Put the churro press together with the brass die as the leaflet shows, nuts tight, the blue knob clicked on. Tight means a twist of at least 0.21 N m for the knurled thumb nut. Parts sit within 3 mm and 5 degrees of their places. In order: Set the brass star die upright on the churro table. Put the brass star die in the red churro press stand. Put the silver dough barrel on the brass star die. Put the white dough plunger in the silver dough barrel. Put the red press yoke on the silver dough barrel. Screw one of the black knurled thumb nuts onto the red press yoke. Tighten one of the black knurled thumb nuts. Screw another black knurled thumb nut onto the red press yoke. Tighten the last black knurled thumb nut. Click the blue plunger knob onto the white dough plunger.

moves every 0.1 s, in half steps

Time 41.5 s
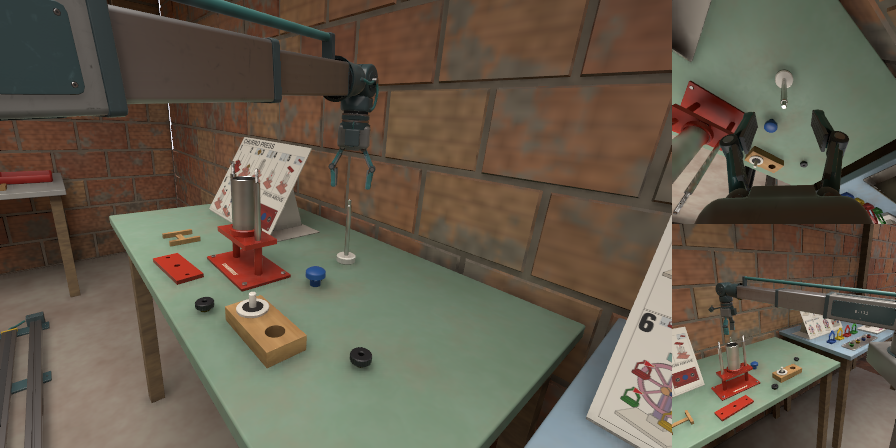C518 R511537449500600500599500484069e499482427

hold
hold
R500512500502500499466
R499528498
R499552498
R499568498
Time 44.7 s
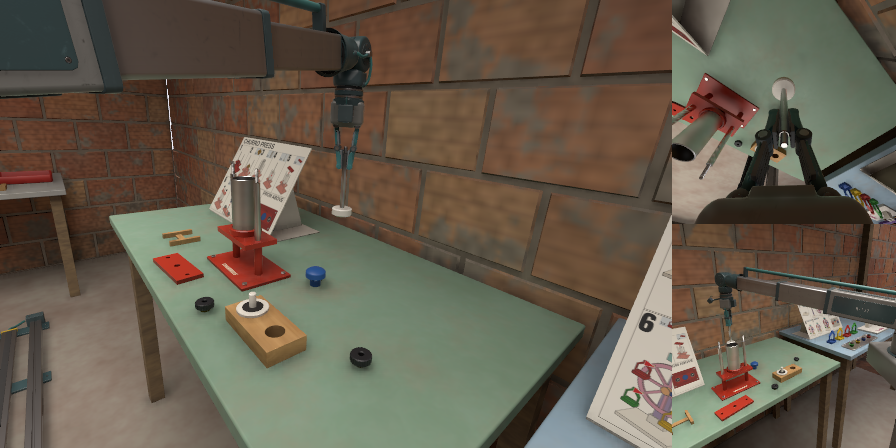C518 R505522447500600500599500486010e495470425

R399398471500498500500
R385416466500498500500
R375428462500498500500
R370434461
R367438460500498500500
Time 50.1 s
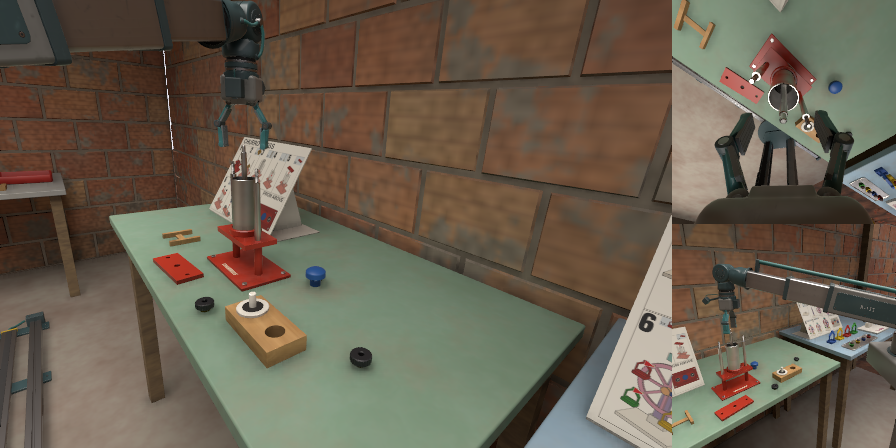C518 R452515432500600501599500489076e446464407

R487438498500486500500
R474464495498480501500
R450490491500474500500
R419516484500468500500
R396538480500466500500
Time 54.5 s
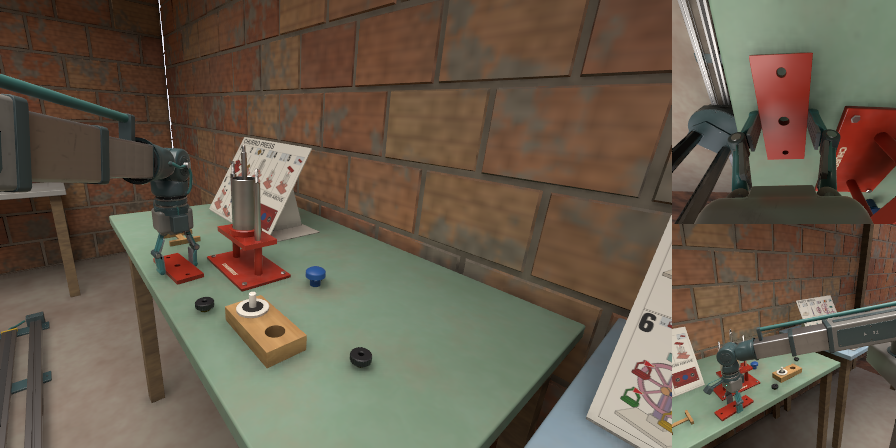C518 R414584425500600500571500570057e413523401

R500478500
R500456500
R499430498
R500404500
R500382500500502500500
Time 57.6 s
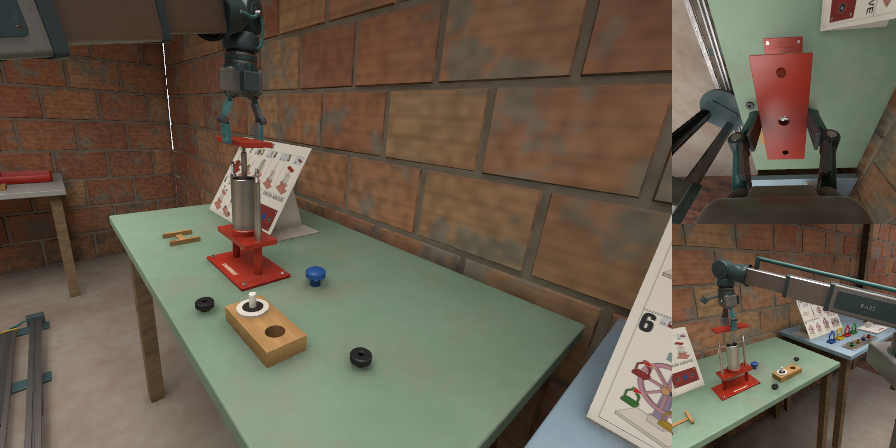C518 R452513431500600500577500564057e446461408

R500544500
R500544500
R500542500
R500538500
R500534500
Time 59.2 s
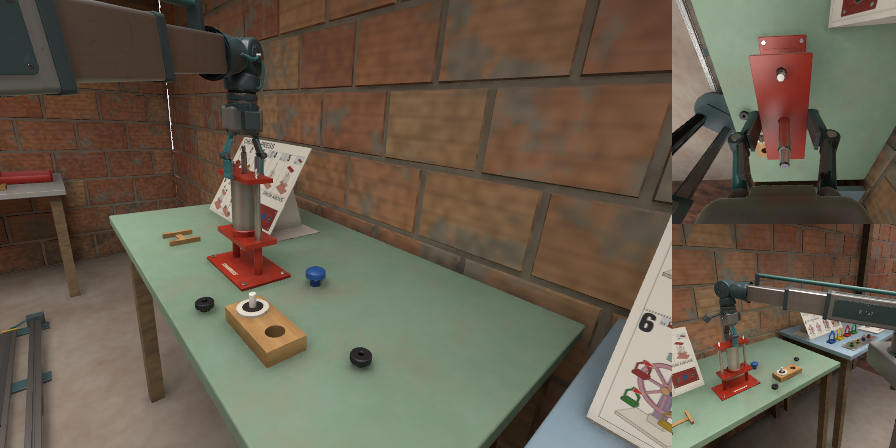C518 R452530432500600500577500564058e446476407

hold
R500500500
hold
hold
R500496500
R500486500
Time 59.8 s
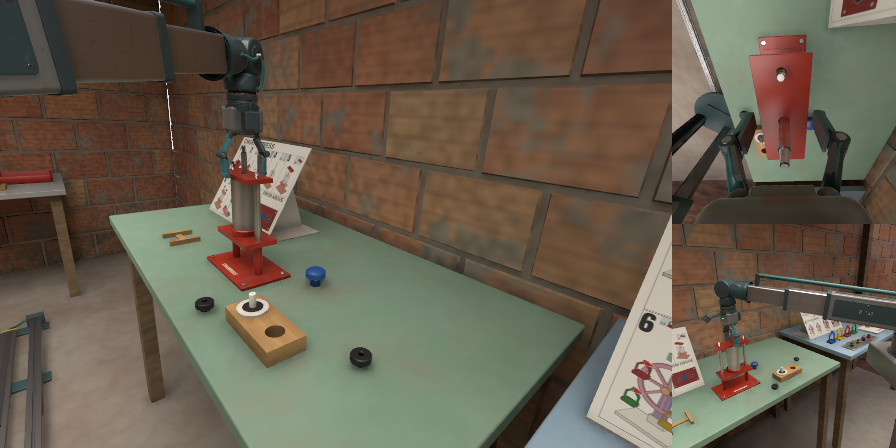C518 R452530432500600500577500564072e446476407

R500470500
R500440500
R500410500
R499388498
R499382494
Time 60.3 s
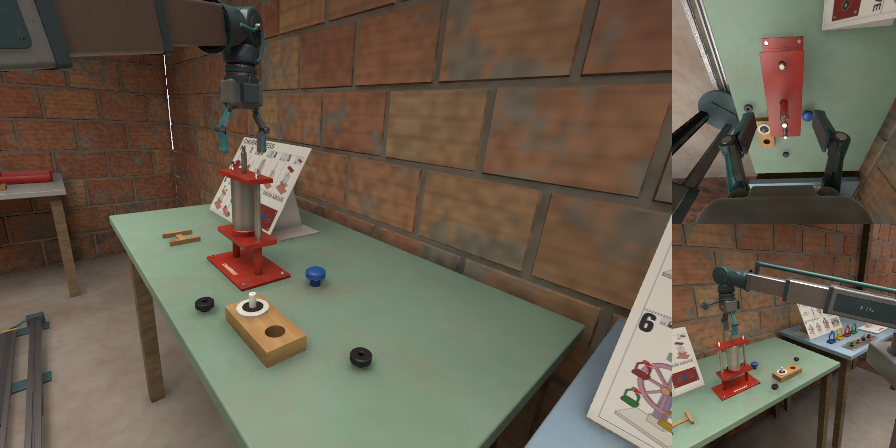C518 R452515431500600500577500564072e446465408

R496404479500498500500
R493438462
R490488438500496500500
R487532419
R485566408500496500500
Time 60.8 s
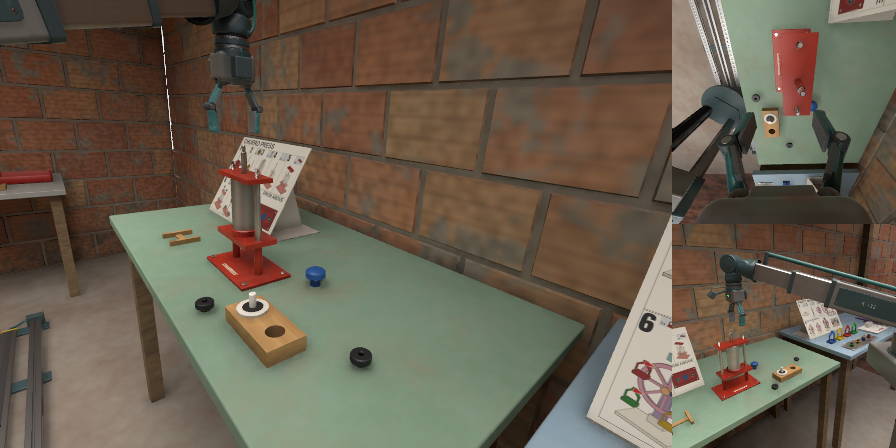C518 R450507423500600500576500565072e444457399

R485586404
R484596402
R484600402500498500500
R485600404
R484602406500496500500
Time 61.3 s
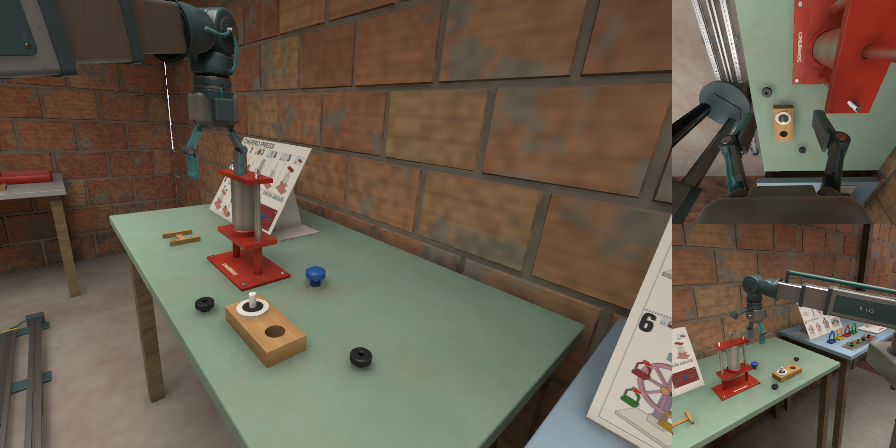C518 R447528401500600501575500566072e440473379

R487606414
R486612421
R490620435500498500500
R492626446
R496626463500496500500
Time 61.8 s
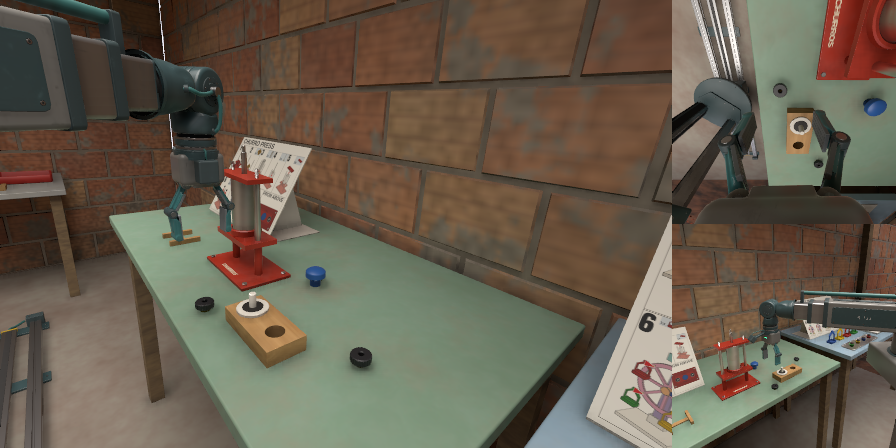C518 R444552387500600500574500568072e437493364

R497620476
R497596488
R499570494
R499538498
hold
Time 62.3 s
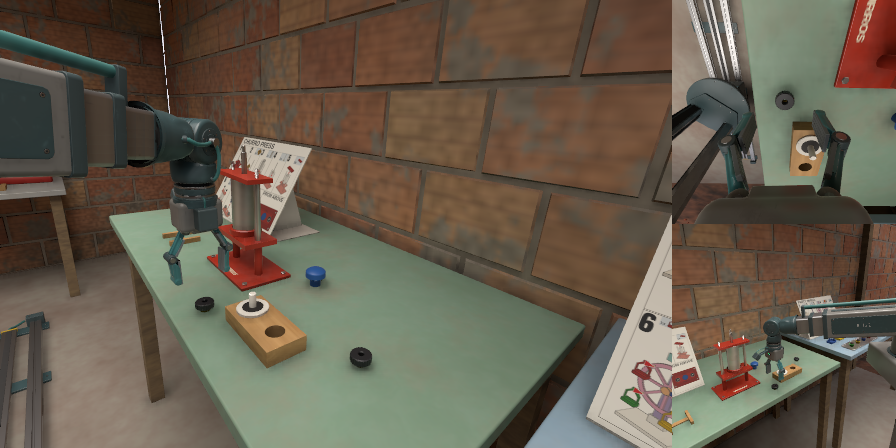C518 R444568385500600500573500569072e437508361

R500506500
hold
hold
hold
R502514499500500500482
R503532501
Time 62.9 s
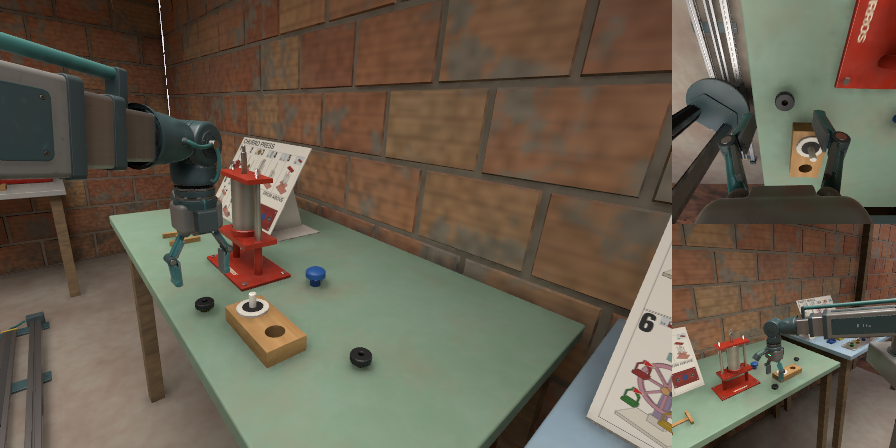C518 R444569385500600501573500569071e437509361

R503556501
R503568501
R502564499
R500550500
R500530500
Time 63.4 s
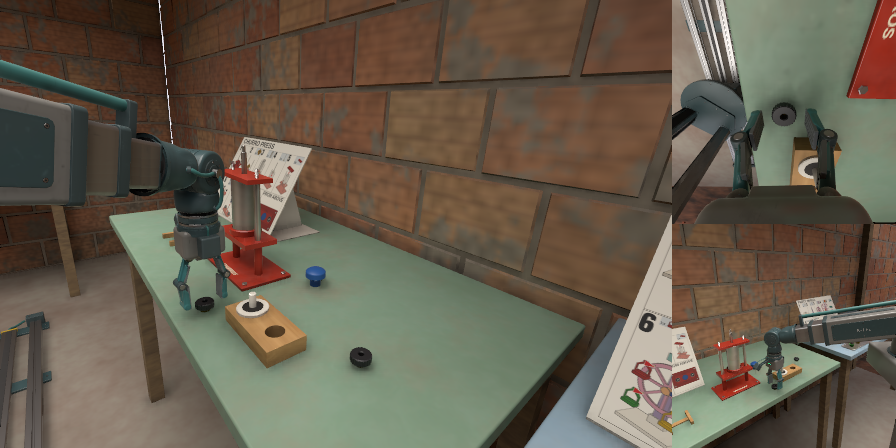C518 R444581385500600500573500569054e437518361

hold
R500506500
hold
hold
hold
R500500500500500500460
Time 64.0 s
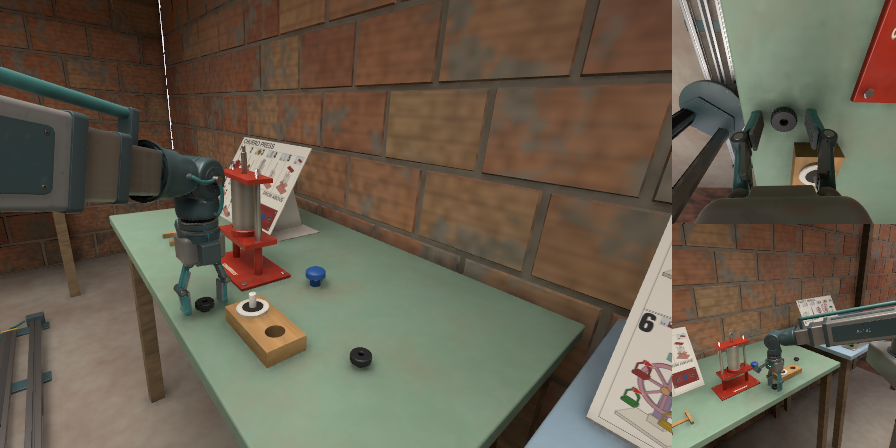C518 R444583385500600501573500569054e437520361

R500500500500500500460
R500500500500500500460
R500500500500500500460
R500500500500500500461
hold
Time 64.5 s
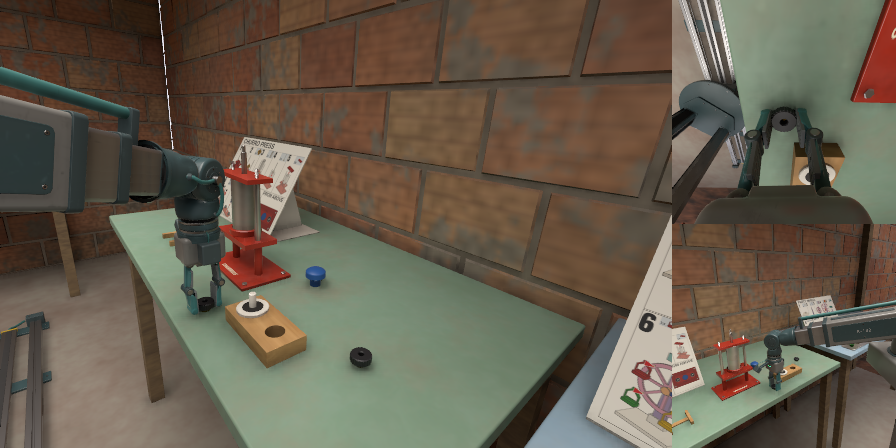C518 R444583385500600501573500569030e437520361

hold
hold
R500492500
R500478500
R498450504500486500500
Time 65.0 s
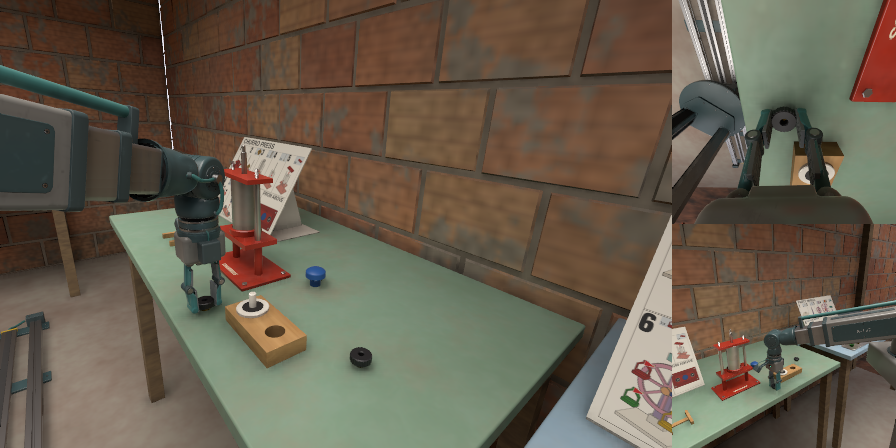C518 R444582385500600501573500569029e437519361

R492418510499460498500
R483394525499436498500
R472384541500424500500
R460384560500420500500
R449390577500422500500
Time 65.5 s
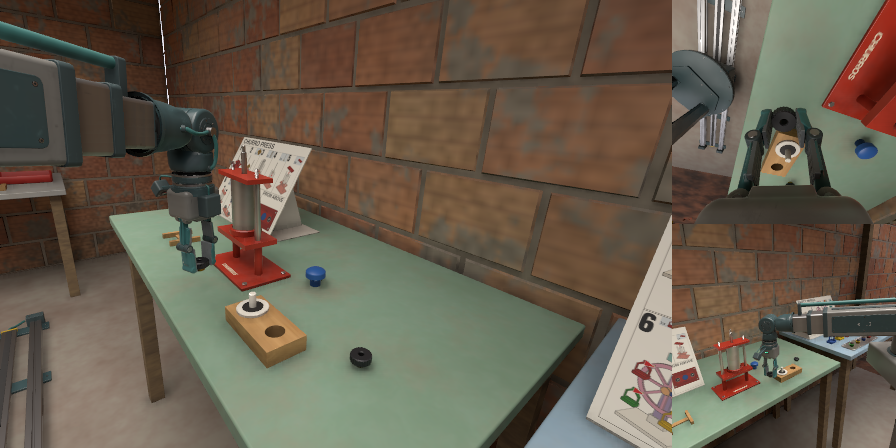C518 R441562391500600500541500591029e434503366

R445396589500424500500
R446400595500422500500
R456402600498420501500
R471400605498416501500
R487400607500416500500
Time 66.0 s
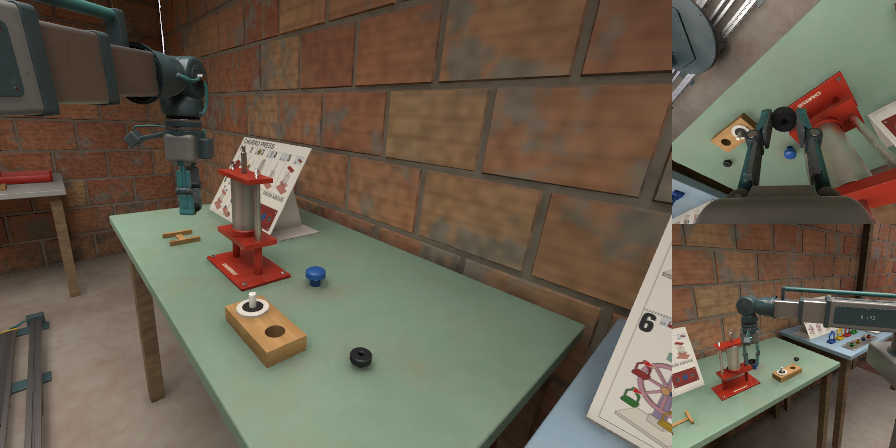C518 R431541410500600500487500599029e427486385

R506402607500416500500
R523404606500420500500
R539406605500424500500
R547414602501428502500
R550428596500430500500
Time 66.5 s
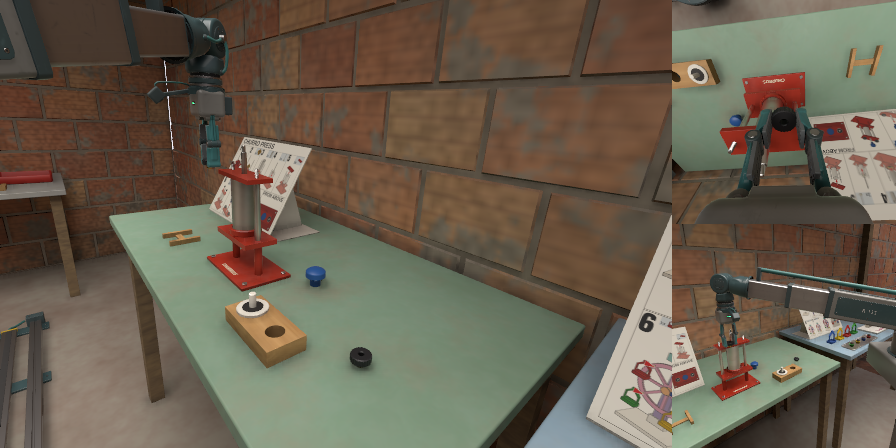C518 R435524429500600500441500581029e432469407

R544450579500432500500
R530474556500440500500
R518498533500452500500
R510514515500464500500
R504518507502478499500
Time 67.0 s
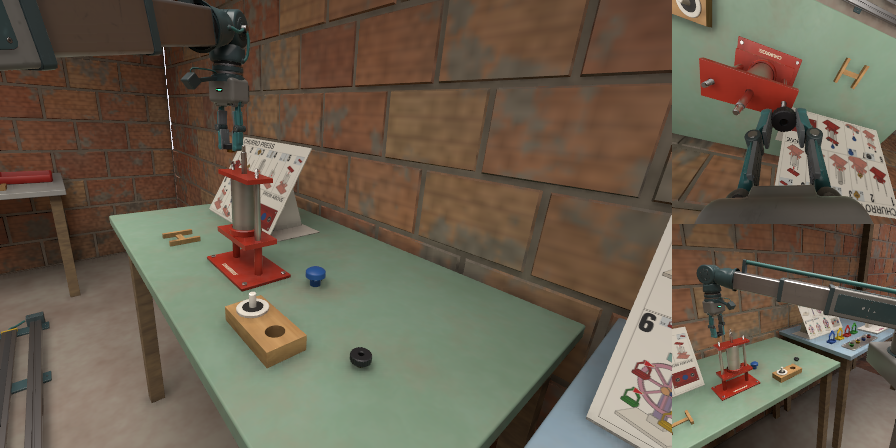C518 R442516442500600500413500549029e437464418

R502514503502488499500
hold
R500502500500498500500
hold
hold
R500508500
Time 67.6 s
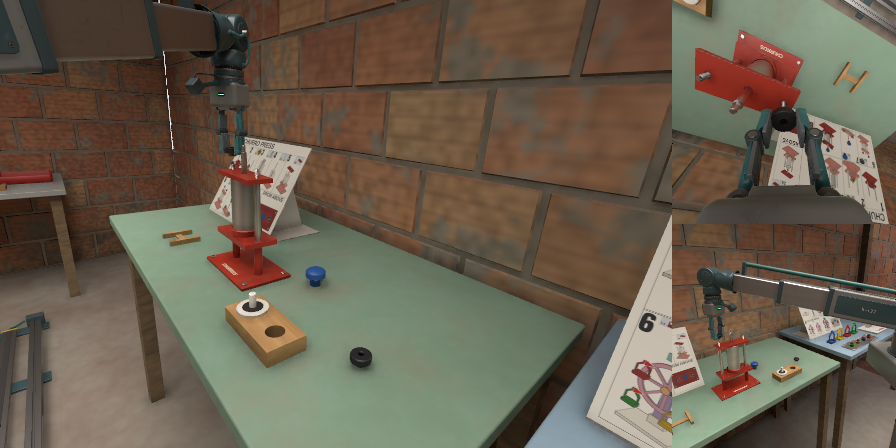C518 R442518443500600500409500542029e438466418

R500518500
R500526500
R500528500
R500528500
R500526500500508500500
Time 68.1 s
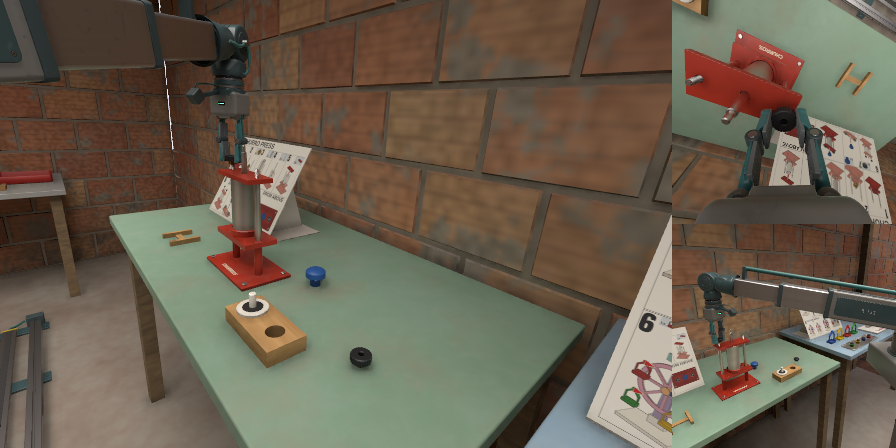C518 R442523443500600500409500542029e438470418

R500518500500546500500
R500510500500590500500
R500502500500626500500
R500502500500642500500
R500502500500648500500
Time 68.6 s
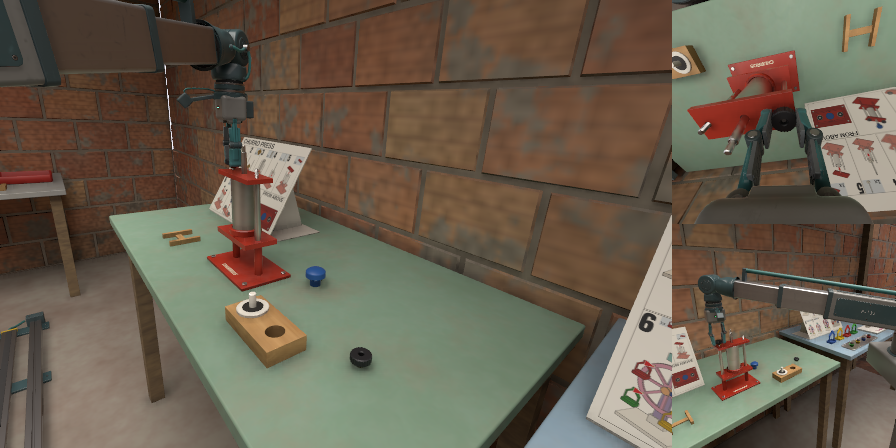C518 R443525443500600500457500590029e438472418

R500502500500648500500
R500502500500648500500
R500502500500650500500
R500502500500650500500
R500502500500650500500
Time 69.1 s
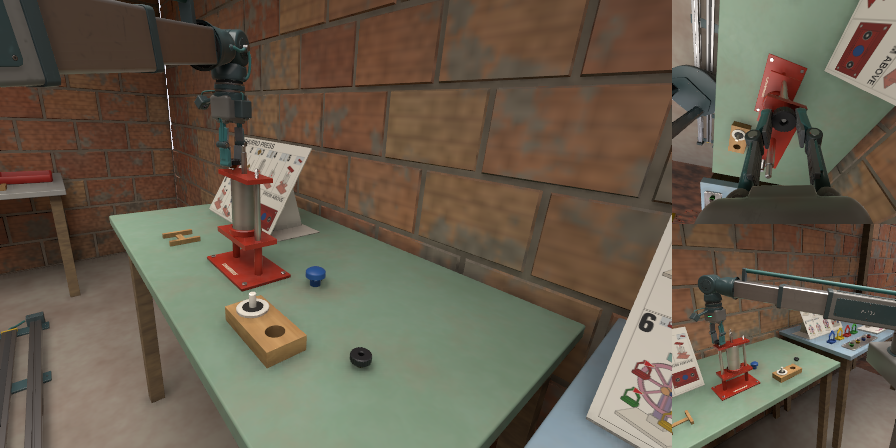C518 R443525443500600500556500583029e438472418

R500502500500650500500
R500502500500650500500
R500502500500650500500
R500502500500650500500
R500502500500650500500
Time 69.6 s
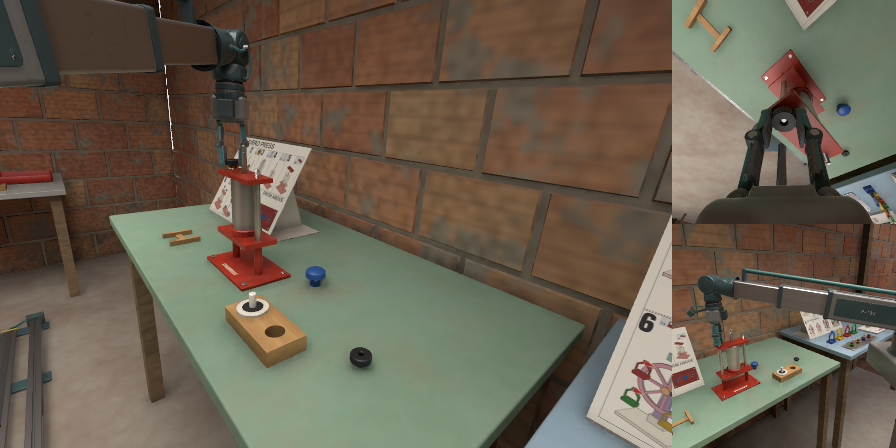C518 R443525443500600500600500493029e438472419

R500502500500650500500
R500502500500650500500
R500502500500650500500
R500502500500650500500
R500502500500650500500
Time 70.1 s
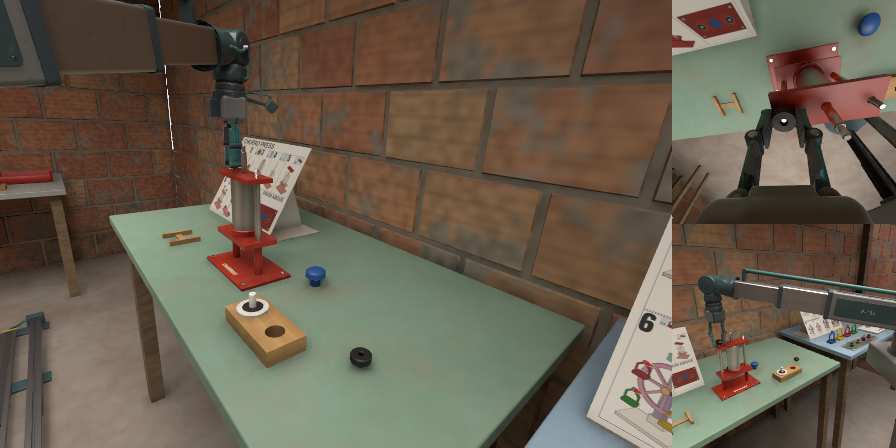C518 R443525443500600500545500411029e438472418

R500502500500650500500
R500502500500650500500
R499502498500650500500
R499502498500650500500
R499502498500650500500
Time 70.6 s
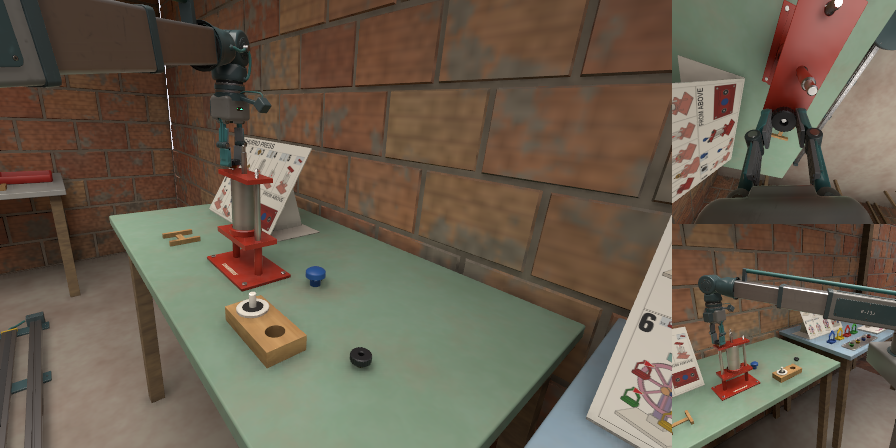C518 R443525443500600500445500416029e438472418

R499502498500650500500
R500502500500648500500
R500502500500642500500
R499502498500604500500
hold
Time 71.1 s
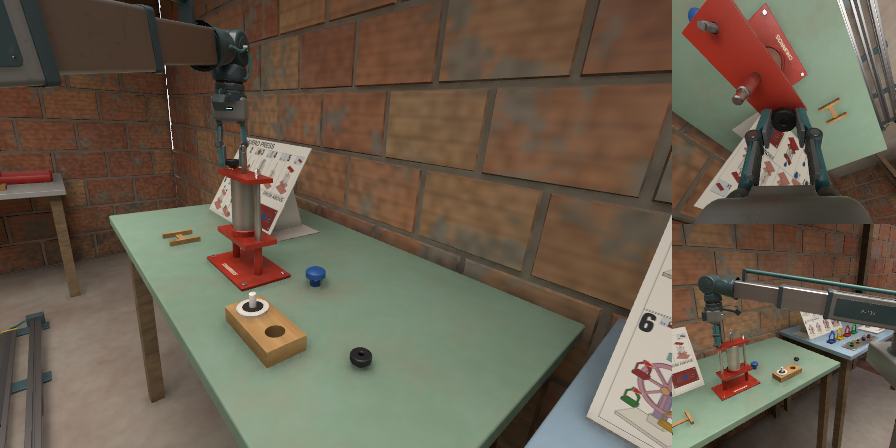C518 R443525443500600500400500493029e438472418

hold
hold
hold
hold
R499502498500496500511
R499502498500486500500
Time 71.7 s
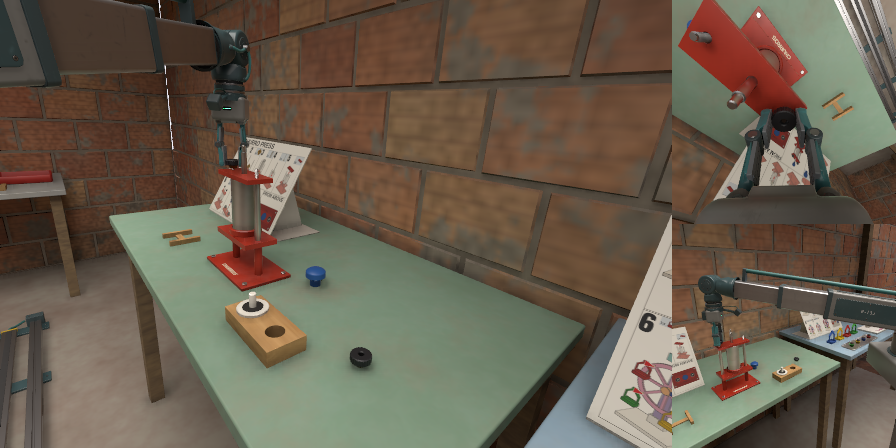C518 R443525443500600500400500498030e438472418

R500502500500446500500
R500500500500404500500
R501500502500372500500
R500500500500358500500
R500500500500352500500
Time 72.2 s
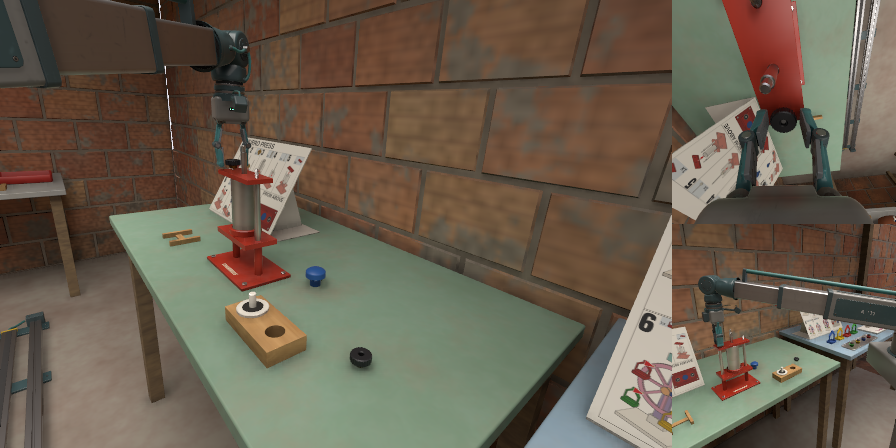C518 R442526443500600500420500441040e438472418

R500500500500352500500
R500500500500350500500
R500500500500350500500
R500500500500350500500
R500498500500352500500
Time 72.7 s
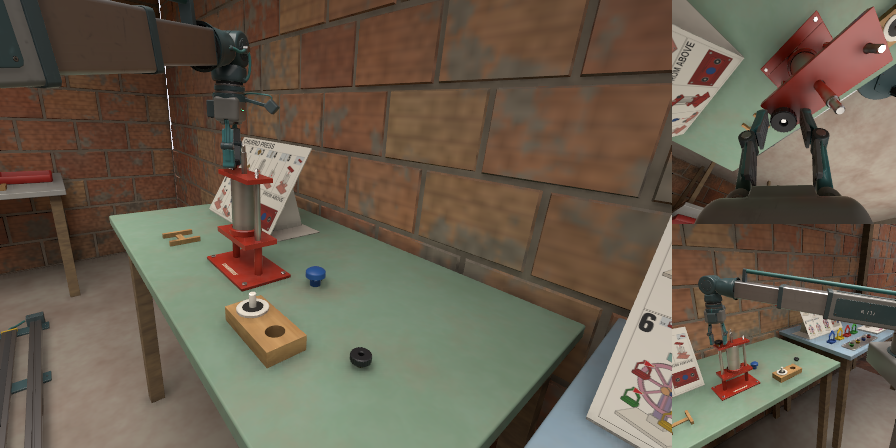C518 R442526443500600500511500401040e438472418

R500498500500352500500
R500500500500350500500
R500500500500350500500
R500500500500350500500
R500500500500350500500
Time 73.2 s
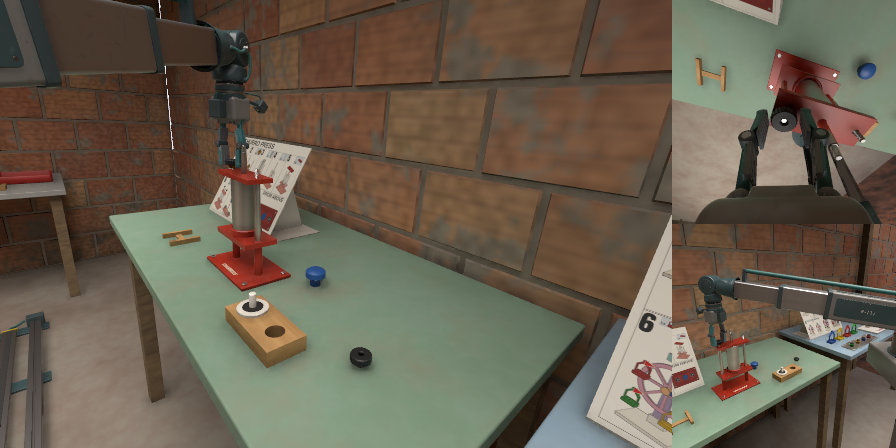C518 R442525443500600500586500450040e438472418

R500500500500350500500
R500500500502350499500
R500500500502352499500
R500500500500352500500
R500500500500350500500
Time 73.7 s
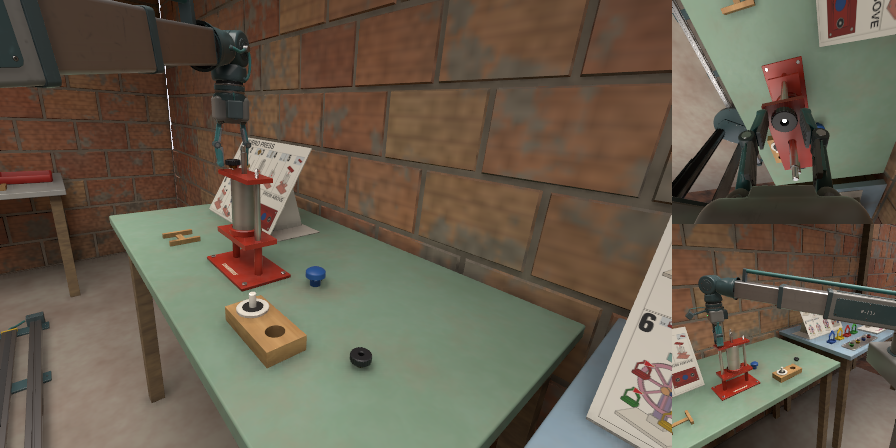C518 R442525443500600500582500558040e438472418

R500500500500350500500
R500500500500350500500
R500498500500350500500
R500498500500350500500
R500500500500350500500
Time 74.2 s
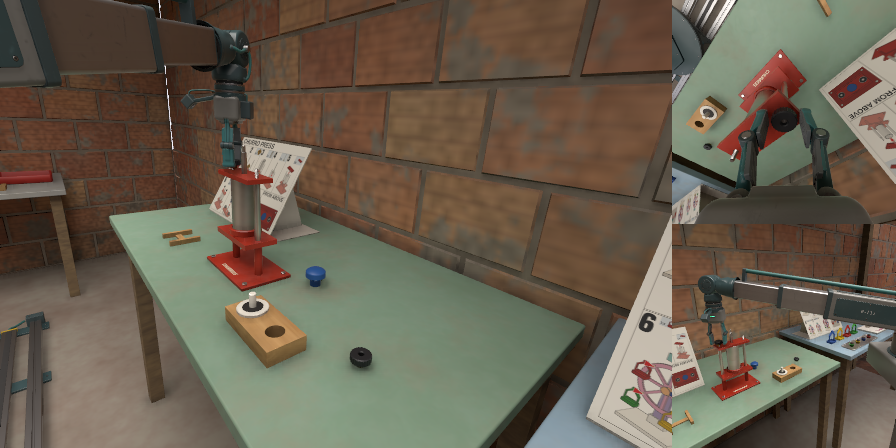C518 R442525443500600500491500600040e438472418

R500500500502352499500
R500500500502352499500
R500500500500358500500
R500500500500396500500
hold
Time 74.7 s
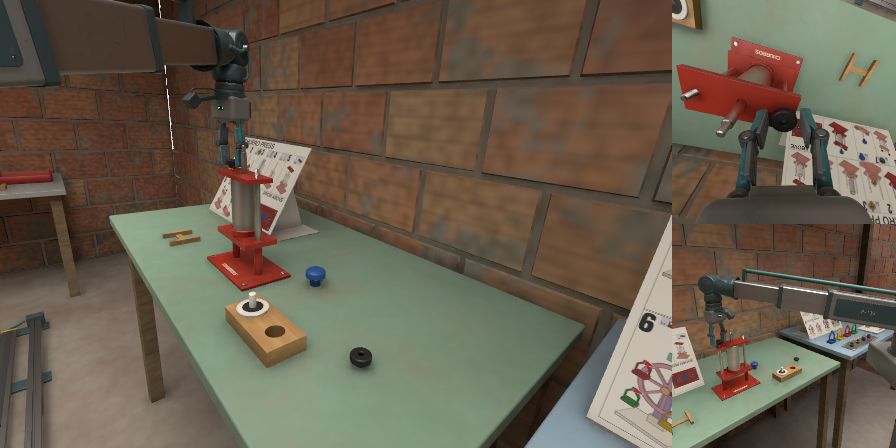C518 R442525443500600500412500548040e438472418

R500500500500476500500
hold
hold
hold
hold
R500500500500504500460
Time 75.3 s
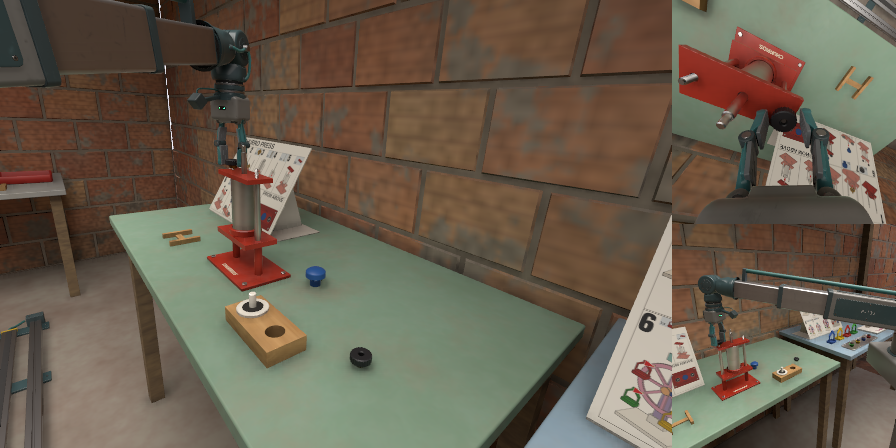C518 R442525443500600500408500539040e438472418

R500500500500516500500
R500500500500554500500
R500500500500596500500
R500500500500628500500
R500500500500642500500
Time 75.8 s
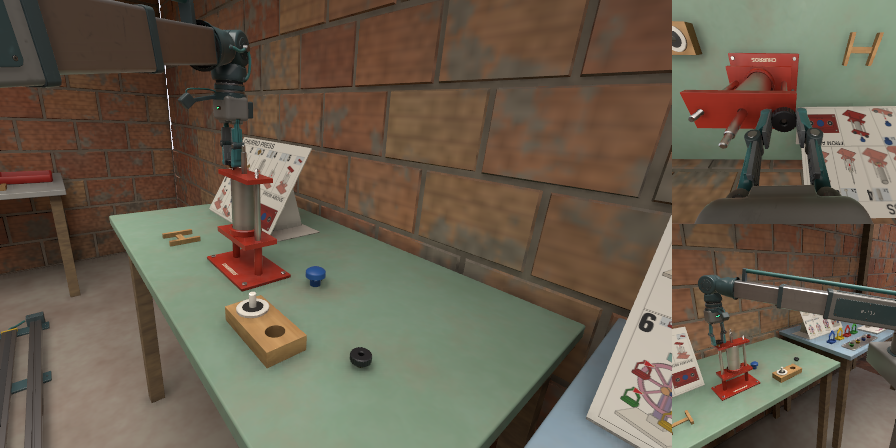C518 R442525443500600500440500580030e438472418

R500500500500646500500
R500500500500648500500
R500500500500650500500
R500500500500650500500
R500500500500650500500
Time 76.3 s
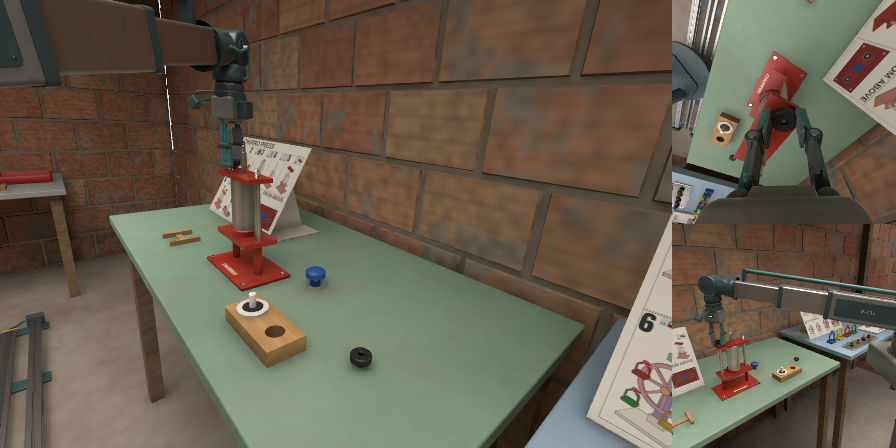C518 R442525443500600500538500593029e438472418

R500500500500650500500
R500500500500650500500
R500500500500650500500
R499500498500650500500
R499500498500650500500
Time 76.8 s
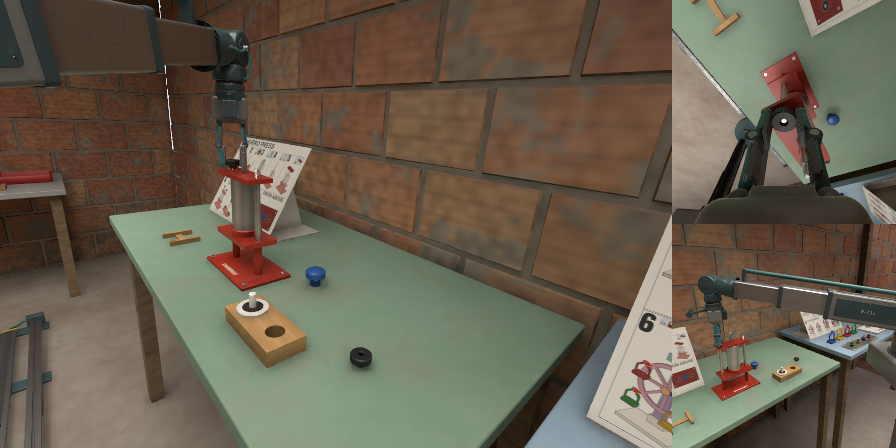C518 R443525443500600500599500514029e438472418

R499500498500650500500
R499500498500648500500
R499500498500648500500
R499500498500650500500
R499500498500650500500
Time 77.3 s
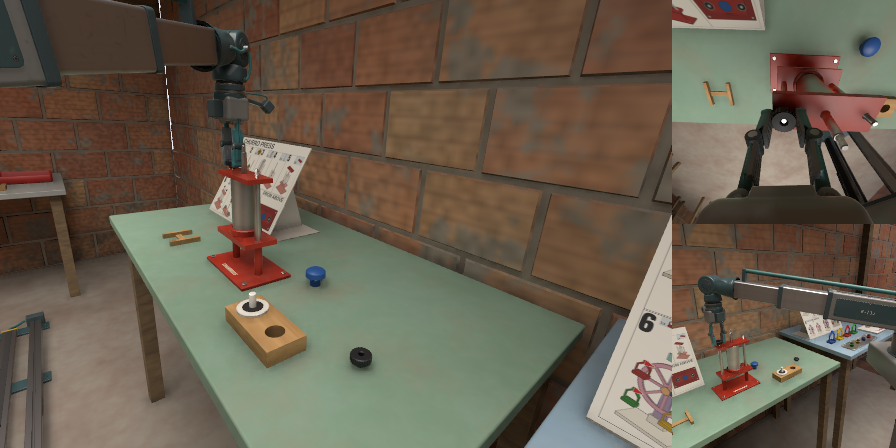C518 R443525443500600500562500422029e438472418

R499500498500650500500
R499500498500650500500
R499500498500650500500
R499500498500650500500
R499500498500650500500
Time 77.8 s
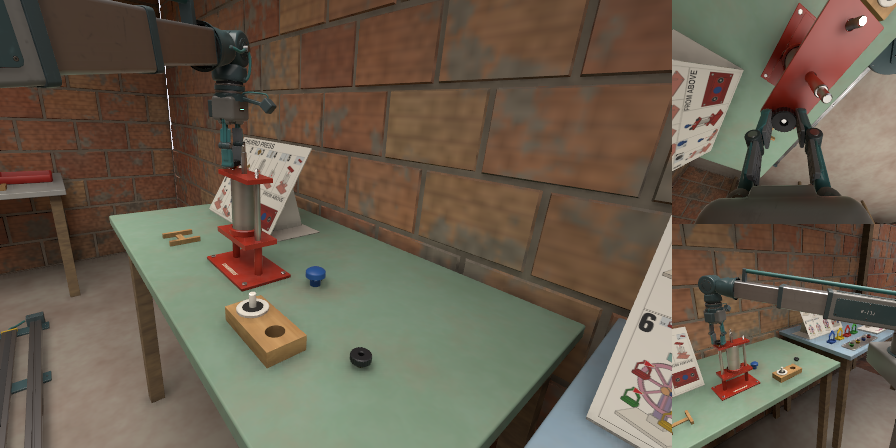C518 R443525443500600500474500404029e438472418

R499500498500650500500
R497500499500650500500
R498502501500650500500
R498500501500642500500
R500500500500602500500
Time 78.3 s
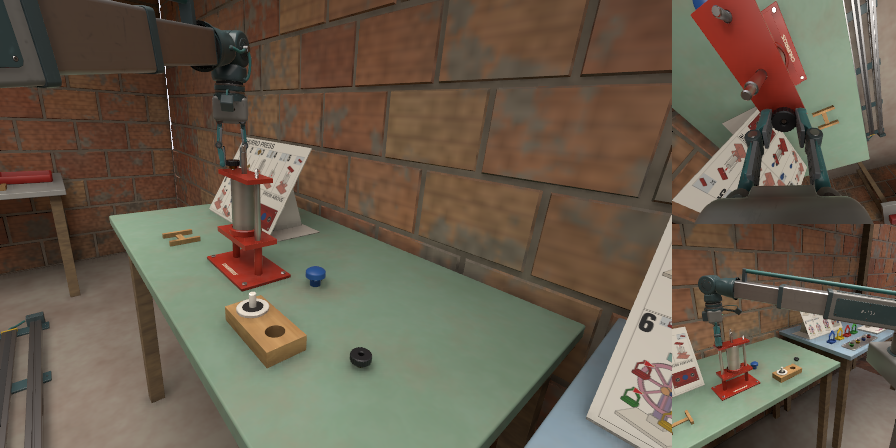C518 R443525443500600500402500482029e438472418

R500500500500558500500
hold
hold
hold
hold
R500500500500496500511
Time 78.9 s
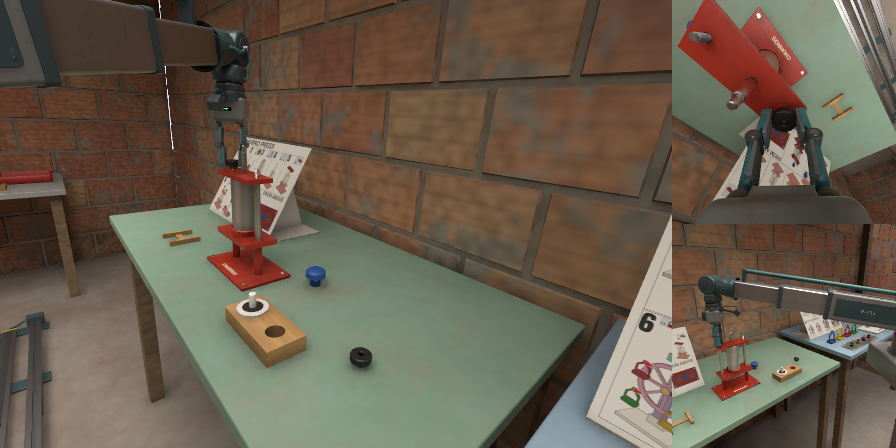C518 R443525443500600500400500498029e438472418

R500500500500486500500
R500500500500448500500
R500500500500406500500
R500500500500372500500
R500500500500358500500
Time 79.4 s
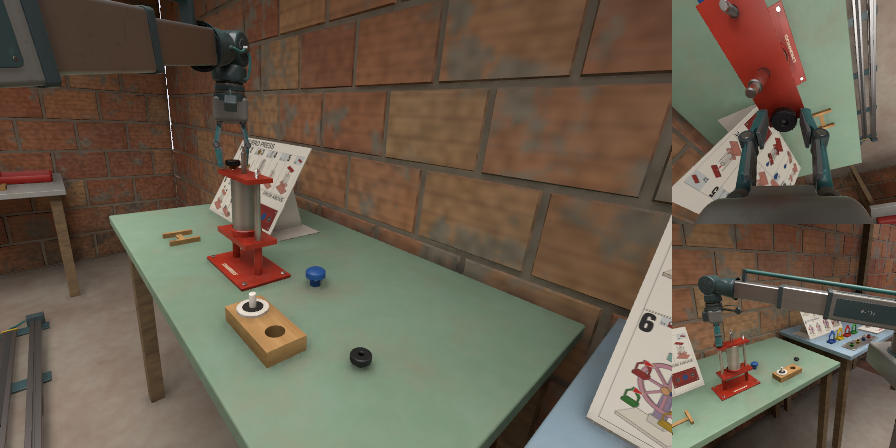C518 R443525443500600500409500458041e438472418

R500500500500352500500
R500500500500352500500
R500500500500350500500
R500500500500350500500
R500500500500350500500
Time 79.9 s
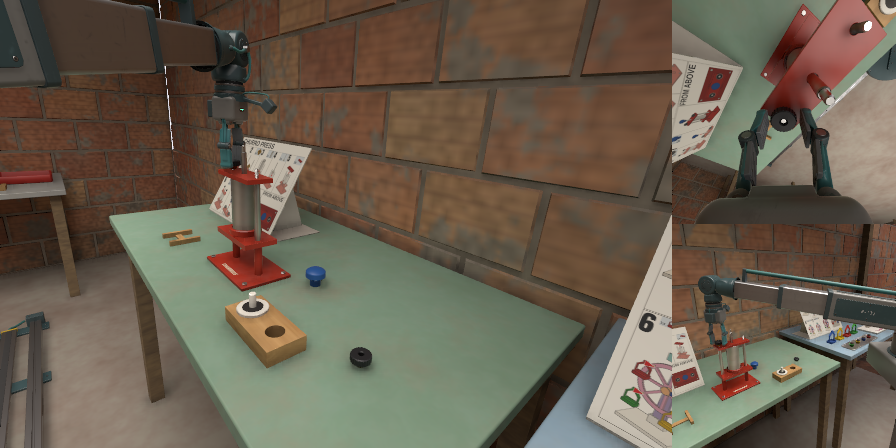C518 R443525443500600500490500401041e438472418

R500500500500350500500
R500500500500350500500
R500500500500350500500
R500500500500352500500
R500500500500352500500
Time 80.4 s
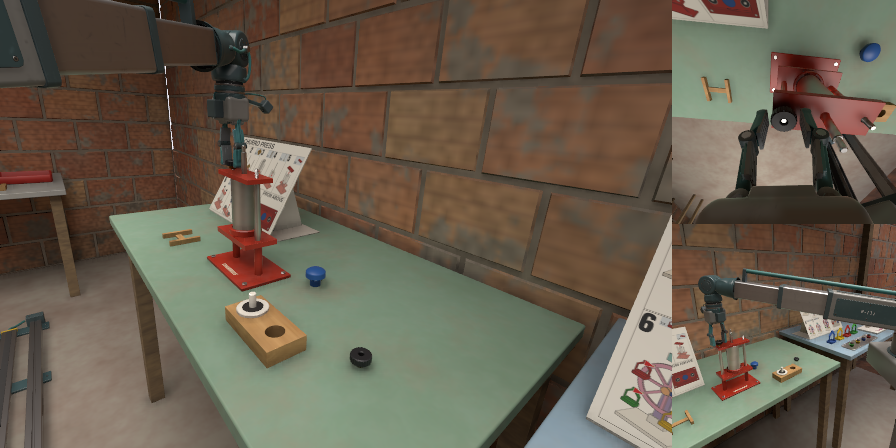C518 R443525443500600500581500441041e438472418

R500500500500352500500
R500500500500350500500
R500500500500350500500
R500500500500350500500
R500500500500350500500
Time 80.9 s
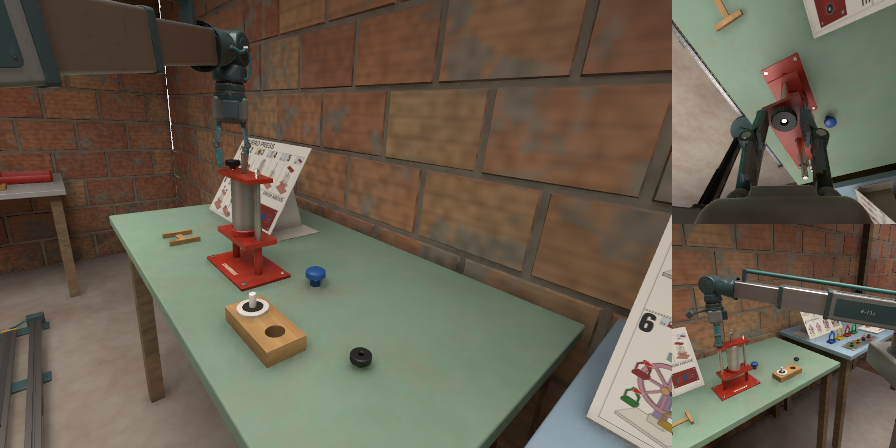C518 R443525443500600500592500540041e438472418

R500500500500350500500
R500500500500350500500
R500500500502350499500
R500500500502352499500
R500500500500352500500
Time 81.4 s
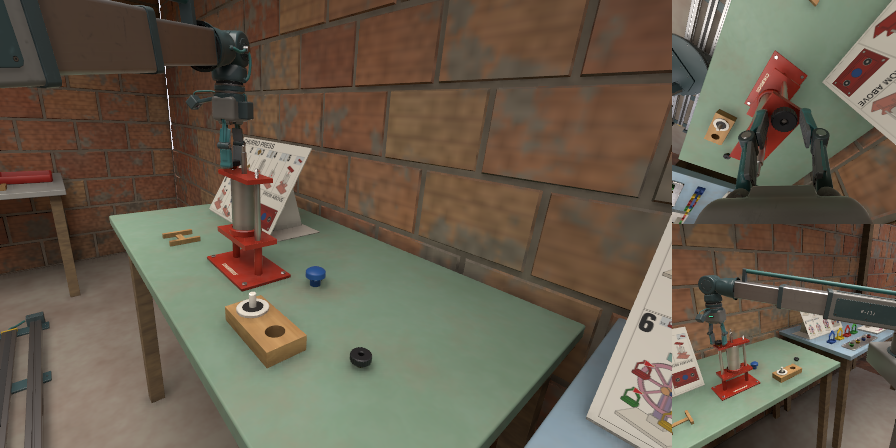C518 R443525443500600500512500599041e438472418

R500500500500352500500
R500500500500350500500
R500500500500350500500
R500500500500358500500
R500500500500396500500
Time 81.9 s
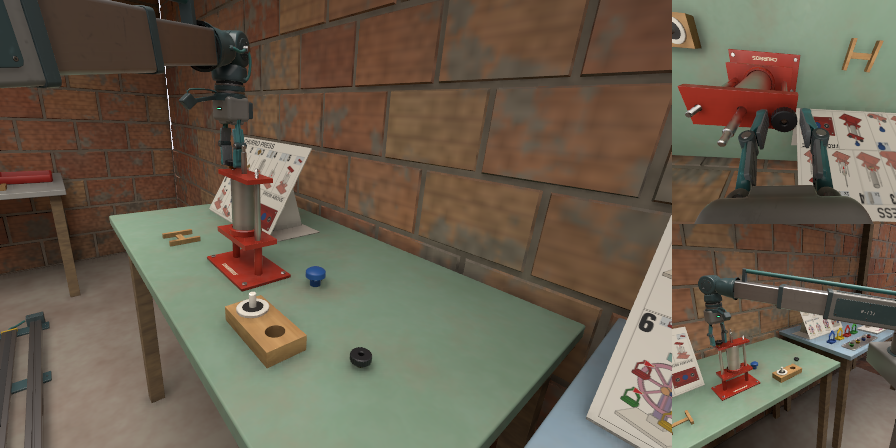C518 R443525443500600500421500561041e438472418

hold
hold
hold
hold
hold
R500500500500504500460
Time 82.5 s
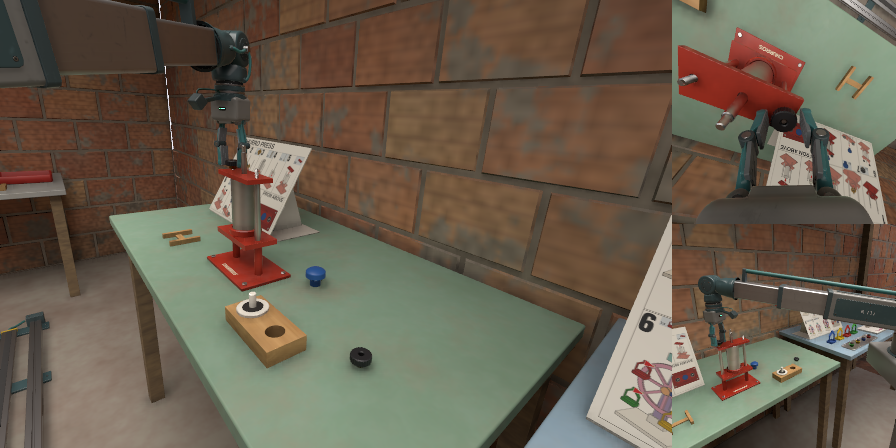C518 R443525443500600500408500539041e438472418

R500500500500514500500
R500500500500552500500
R500500500500594500500
R500500500500628500500
R500500500500642500500
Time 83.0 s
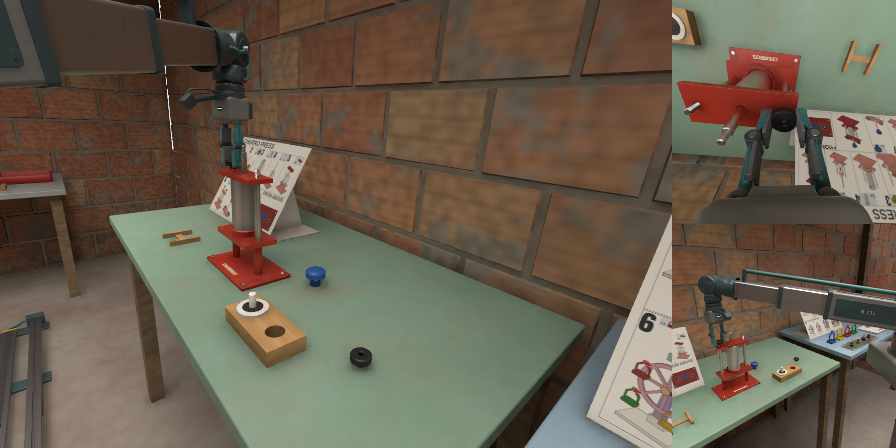C518 R442525443500600500432500573030e438472418

R500500500500648500500
R500500500500648500500
R500500500500650500500
R500500500500650500500
R500500500500650500500
